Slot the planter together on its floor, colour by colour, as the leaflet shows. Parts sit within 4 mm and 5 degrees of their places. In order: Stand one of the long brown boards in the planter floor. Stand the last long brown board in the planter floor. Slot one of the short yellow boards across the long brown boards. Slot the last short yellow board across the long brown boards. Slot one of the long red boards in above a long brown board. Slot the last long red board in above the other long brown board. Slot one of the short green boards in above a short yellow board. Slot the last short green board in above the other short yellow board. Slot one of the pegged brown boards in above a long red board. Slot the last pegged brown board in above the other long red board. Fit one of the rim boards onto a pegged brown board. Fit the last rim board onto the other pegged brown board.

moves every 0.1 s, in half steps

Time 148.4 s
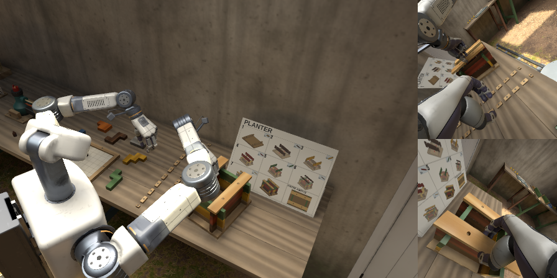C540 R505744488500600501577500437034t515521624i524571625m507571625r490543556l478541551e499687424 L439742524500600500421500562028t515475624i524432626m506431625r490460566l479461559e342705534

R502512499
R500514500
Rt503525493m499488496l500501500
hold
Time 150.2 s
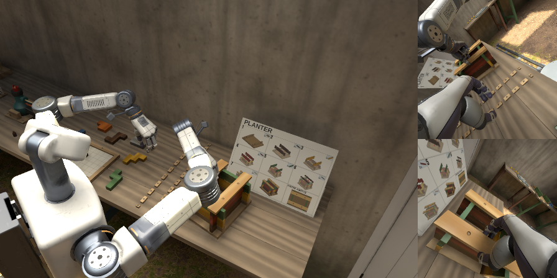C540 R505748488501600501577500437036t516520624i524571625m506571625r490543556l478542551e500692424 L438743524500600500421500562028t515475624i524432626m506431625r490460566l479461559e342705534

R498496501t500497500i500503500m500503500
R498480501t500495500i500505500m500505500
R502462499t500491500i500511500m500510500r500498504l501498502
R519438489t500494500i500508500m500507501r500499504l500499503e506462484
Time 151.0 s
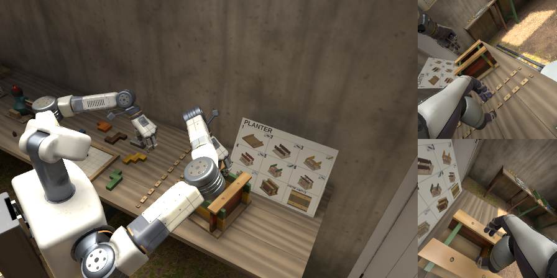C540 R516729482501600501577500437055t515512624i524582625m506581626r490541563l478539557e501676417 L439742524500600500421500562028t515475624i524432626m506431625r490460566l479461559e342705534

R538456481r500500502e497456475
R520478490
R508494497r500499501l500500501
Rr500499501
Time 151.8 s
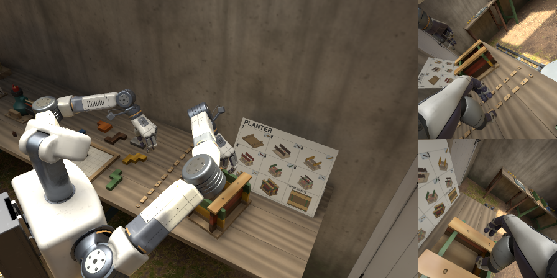C540 R520725480501600501577500437055t515512624i524582625m506581626r490540566l479539559e501670413 L438742524500600500421500562028t515475624i524432626m506431625r490460566l479461559e342705534

hold
hold
hold
hold
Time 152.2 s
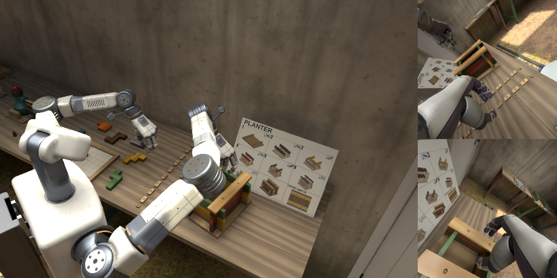C540 R520725480501600501577500437055t515512624i524582625m506581626r490540566l479539559e501670413 L439742524500600500421500562028t515475624i524432626m506431625r490460566l479461559e342705534

done
